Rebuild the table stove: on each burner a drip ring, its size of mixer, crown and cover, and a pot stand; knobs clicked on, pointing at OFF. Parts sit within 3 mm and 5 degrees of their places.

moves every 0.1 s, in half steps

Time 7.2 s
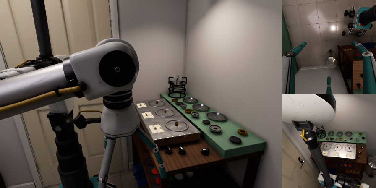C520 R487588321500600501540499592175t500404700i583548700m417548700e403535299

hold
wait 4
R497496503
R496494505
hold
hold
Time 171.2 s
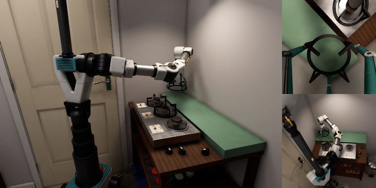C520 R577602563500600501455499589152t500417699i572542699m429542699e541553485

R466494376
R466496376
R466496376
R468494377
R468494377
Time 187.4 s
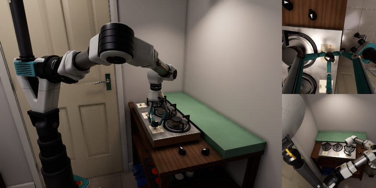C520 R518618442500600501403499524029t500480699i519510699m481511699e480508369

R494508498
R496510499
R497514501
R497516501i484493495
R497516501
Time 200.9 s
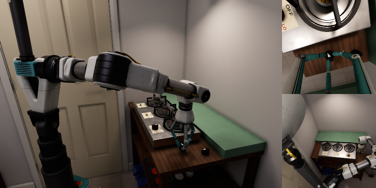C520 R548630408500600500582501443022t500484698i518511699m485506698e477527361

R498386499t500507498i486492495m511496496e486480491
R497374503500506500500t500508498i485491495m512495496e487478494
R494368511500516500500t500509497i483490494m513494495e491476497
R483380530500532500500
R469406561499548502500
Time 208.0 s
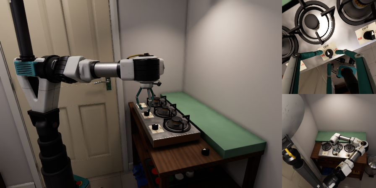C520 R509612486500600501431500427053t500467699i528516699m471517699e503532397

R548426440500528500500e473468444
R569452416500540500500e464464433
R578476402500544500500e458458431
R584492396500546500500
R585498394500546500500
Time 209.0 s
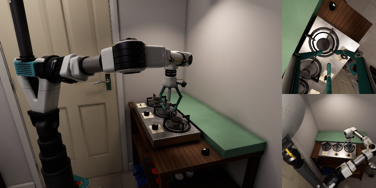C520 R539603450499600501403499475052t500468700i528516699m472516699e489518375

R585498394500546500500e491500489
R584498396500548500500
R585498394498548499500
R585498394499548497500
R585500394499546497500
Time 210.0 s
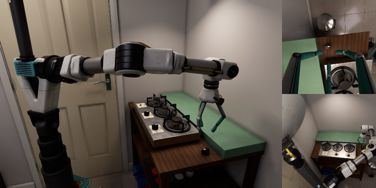C520 R575610408499600501410498543052t500468700i528516699m472516699e491522377

R509606486
R501590496
R496570499
R496544501
R495522502501500498500
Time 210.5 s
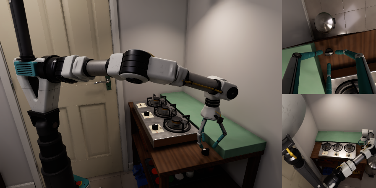C520 R576628406499600501413499549052t500468700i528516699m472516699e494527380

hold
R496500501
hold
hold
R494508498500486500500t500501500i499499500m502499500
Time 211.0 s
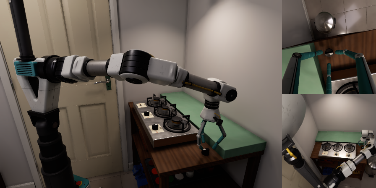C520 R576630406499600501413499549052t500468700i528516699m472516699e494527380

R492518497500474500500t500507498i492495498m508496498
R492528497500474500500t500502500i498499500m502499500
R494530500t500504499i495497499m505497499
R496526501t500499501i502502501m498501501
R497520501t500499501
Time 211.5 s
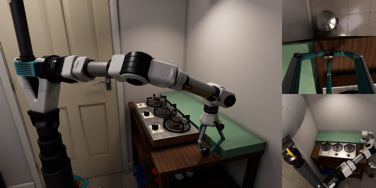C520 R576636406499600501407499537042t500472699i524514699m477513699e495529381

Rm497502501
R496504501
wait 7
R496496501
hold
hold
Rt500506500i496497500m504497500
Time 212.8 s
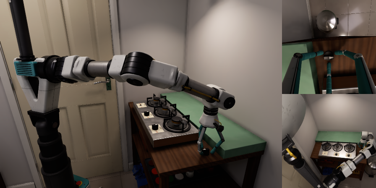C520 R576637406499600501407499538046t500471700i525515699m475515700e495529382

hold
Rt500506500i496497500m504498500
Rt500506500i496498500m504498500
Rt500506500i496498500m504498500
Rt500501500i496498500m501500500
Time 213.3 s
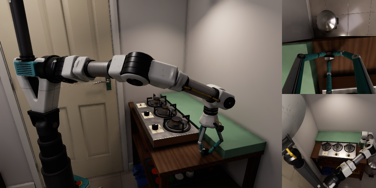C520 R576637406499600501407499538031t500480700i519511700m480512700e495529382

Rt500504499i496498499m504497499
Rt500508497i491495497m510494497
R496490501
R496476501t500507498m509495497
R496456499t500506499i493497498m509495497e497500497
R496432499t500506499i491497498m511494497e494498492
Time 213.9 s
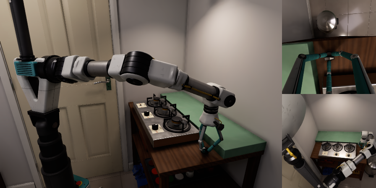C520 R576634406499600501407499538022t500486698i516507698m482511699e494528381

R496408499t500507498i490496497m512493496
R496386499t500508497i489495496m514492495
R495372502500494500500t500509497i487494496m515491495
R490366509500482500500t500510497i486493495m516490494
R476380532500464500500t500511496i484493494m518489493
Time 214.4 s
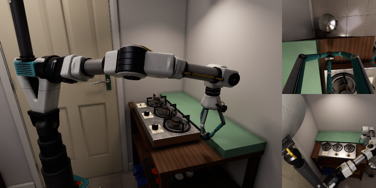C520 R575612406500600501406499534022t500486698i516507698m482511699e491522377

R458406560500444500500t500512496i483492494m519488493
R442440588500430500500t500513495i481491493m520487492e495492496
R433466604500422500500t500514495i480490492m522486491e500502500
R428484613502420501500t500515494i479489491m523485490
R426494616502418501500
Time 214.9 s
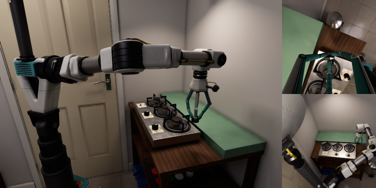C520 R565599423500600500401500488022t500486698i516507698m482511699e488519375

R426496618502418501500
R424496616500418500500
R424496616500418500500
R425496614502418501500e528526531
R425498614502418501500
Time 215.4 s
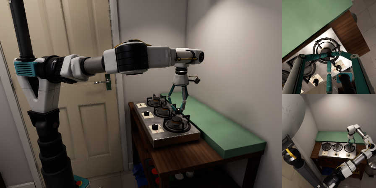C520 R550599447500600500424500435022t500486698i516507698m482511699e491520379

R427496615502420501500
R426496616502420501500
R424496616502420501500
R424496616502418501500
R425496614502418501500
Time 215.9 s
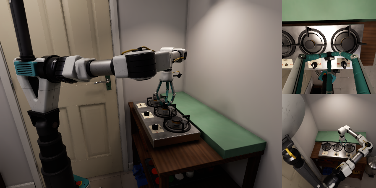C520 R535599471499600501473500404022t500486698i516507698m482511699e499527389

R425494614502418501500
R425494614503418499500
R424494616503418499500
R425496614501420498500
R424496616500420500500
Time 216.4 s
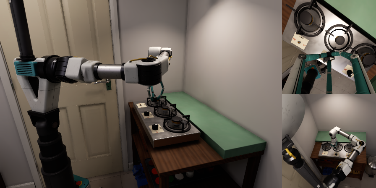C520 R520599495499600501531501405022t500486698i516507698m482511699e507538407

R424496616500420500500
R425496614503418499500e514540613
R425496614503418499500e508532619
R426506610503418499500
R430524605501418498500
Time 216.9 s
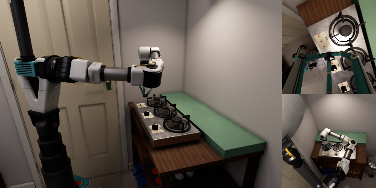C520 R505599519499600501579501438022t500486698i516507698m482511699e510546432

R444548582501430498500
R465566552501448498500
R481570523502470501500
R492558506502486501500
R496540501
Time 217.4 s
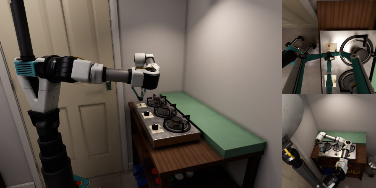C520 R498611530499600501595501469022t500486698i516507698m482511699e508552442

R496522499
R498510499
R498502499
hold
hold
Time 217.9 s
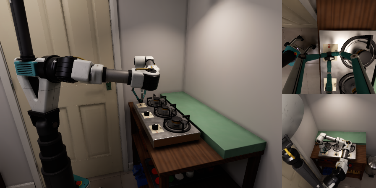C520 R498614530499600501595501470022t500486698i516507698m482511699e508553442

hold
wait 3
R496500501500514500500
R496502501500526500500
R496506501500526500500
R496508499
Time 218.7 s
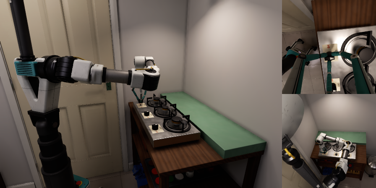C520 R498615531499600501591501459022t500486698i516507698m482511699e508554442

R496510499
R496514499
R496516499
R496516499
hold
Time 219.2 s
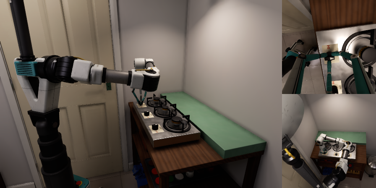C520 R498619531499600501591501458022t500486698i516507698m482511699e508555442

hold
hold
R498498499
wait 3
R496488499
R496480499
R498474499
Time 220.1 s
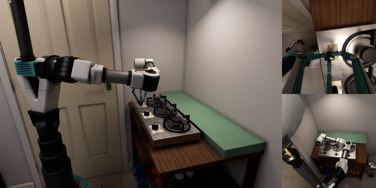C520 R498619531499600501591501458022t500486698i516507698m482511699e508555442

R498476499
R498482499
hold
hold
R496496499
hold
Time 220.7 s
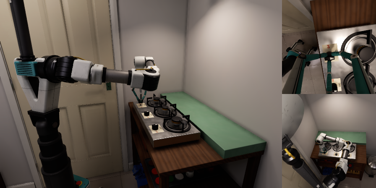C520 R498615531499600501591501458022t500486698i516507698m482511699e508554442

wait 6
R499496497
hold
hold
R498508499
R498516499
R498522499
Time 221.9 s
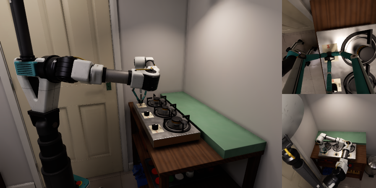C520 R498616530499600501591501458022t500486698i516507698m482511699e508554442

R496518499
R496516499
R496514499
R498510499
R499506497
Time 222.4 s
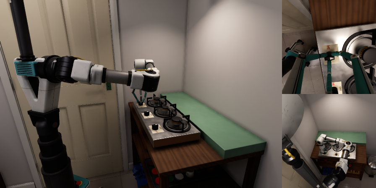C520 R498620530499600501591501458022t500486698i516507698m483511699e508555442

hold
hold
hold
R498506499
R496514499
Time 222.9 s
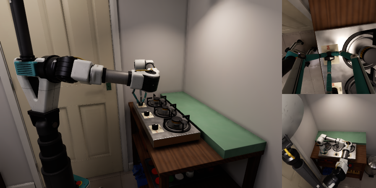C520 R498621530499600501591501458022t500486698i516506698m483511699e508555441

R496520499
R498526499
R498532499
R498538499
R499544497
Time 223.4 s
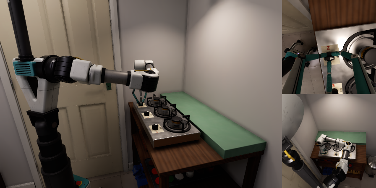C520 R498621531500600502591501458022t500486697i516507697m483511697e508556442

R499550497
R499550497497500501500
R501546498
R501524498
R501500498
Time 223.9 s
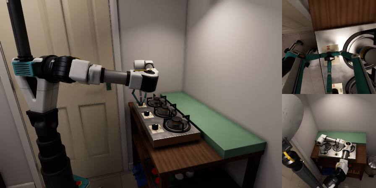C520 R498621531500600502590501457022t500486697i516507697m483512697e508556442

R499496497
R499496497
R497496497
hold
hold
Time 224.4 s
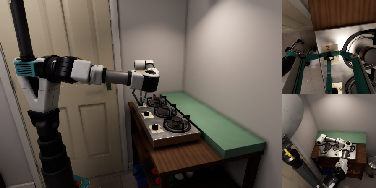C520 R498621530499600500591501457022t500485698i516506698m483510698e508556442

R497496497t500512496i482493494m519489493
R497494497t500493500i500504499m501499499
R497492497t500472502i521516502m480511501
R496488499t500464502i528520502m473516501
R498476499i527518501m476514501
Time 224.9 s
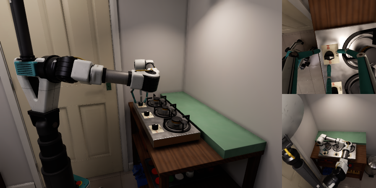C520 R498620530499600501591501457079t500453699i539523700m461523699e508555441

R497462501i511507500m490506500
R498438499i502501500
R498414499
R504390499
R514376503
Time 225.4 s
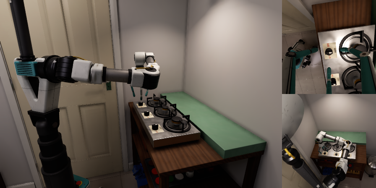C520 R499605530499600501591501458091t500449699i545526700m456526699e508552443

R530378506
R540388507e502454524
R544412507e502450518
R538434507e502450511
R524460504
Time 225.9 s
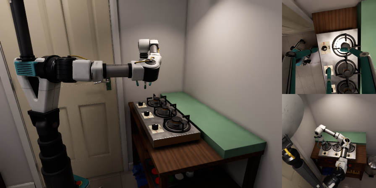C520 R507586532499600501591501458091t500449699i545526700m456526699e509543447

hold
R503492499
hold
hold
hold
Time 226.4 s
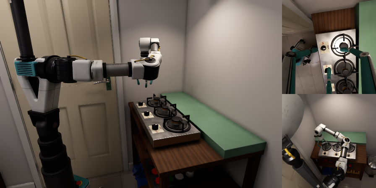C520 R508584532499600501591501458091t500449699i545526700m456526699e509541447

hold
hold
hold
hold
hold
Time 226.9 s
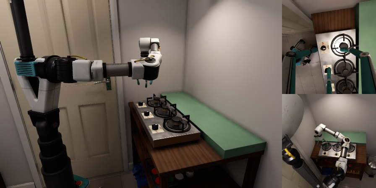C520 R508584532499600501591501458091t500449699i545526700m456526699e509541447

done
